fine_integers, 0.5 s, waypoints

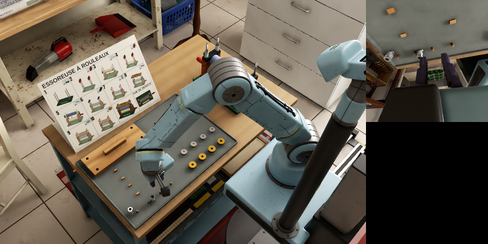R 336 405 79, 0 0 -100, -3 -100 0, 27. Base. Camera -168 756 1168, 45 -43 -78, -69 -72 0
33582,40484,7928,-31402,483,15,2651,0,0,0

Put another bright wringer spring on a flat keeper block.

31897,44114,6640,-31365,462,17,2651,1,2,0
